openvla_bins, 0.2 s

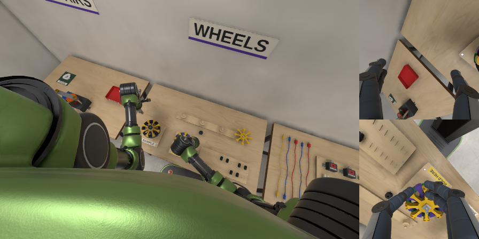R 69 182 895, 1 39 92, -89 42 -17, 20, tips 0 -19 145, 12 18 147, -12 18 147. L -264 -118 945, -8 -17 98, 12 98 18, 126, tips 0 75 145, 12 -74 147, -12 -74 147. Base. Camera 1034, 0 -40 -91

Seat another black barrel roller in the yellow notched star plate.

168 140 136 129 145 161 42 128 128 128 128 128 128 128 128 128 128 128 128 128 128 128 255 128 128 128 128 128 128 128 128 128 128 128 128
